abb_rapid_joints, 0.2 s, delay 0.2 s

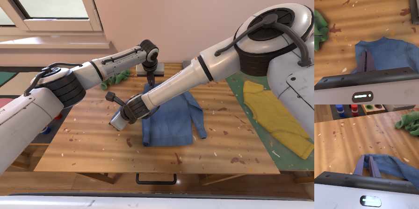R joints 103 -9 -128 93 -129 22 73, 434 206 839, 29 58 -76, 90 -44 0, 19. L joints 79 4 -82 52 62 -76 -131, 664 40 861, 34 0 -94, 1 -100 0, 4. Torso joints 342. Base. Camera 146 1 1306, 64 1 -77, 1 -100 0
T_ROB_R: MoveAbsJ [102.9,-8.5,-127.8,92.9,-128.9,22.4,73.3], vmax, fine, tool0;
T_ROB_R: g_MoveTo 19.1;
T_ROB_L: MoveAbsJ [79.3,4.3,-81.6,51.7,61.9,-75.7,-130.7], vmax, fine, tool0;
T_ROB_L: g_MoveTo 4.1;
Set_torso [342.4];
Set_base [0.0,0.0,0.0];

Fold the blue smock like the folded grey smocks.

T_ROB_R: MoveAbsJ [102.9,-8.7,-128.7,91.9,-127.6,21.3,72.5], vmax, fine, tool0;
T_ROB_R: g_MoveTo 10.2;
T_ROB_L: MoveAbsJ [79.3,4.2,-81.6,51.5,62.0,-75.6,-130.9], vmax, fine, tool0;
T_ROB_L: g_MoveTo 5.6;
Set_base [0.1,-0.1,0.0];
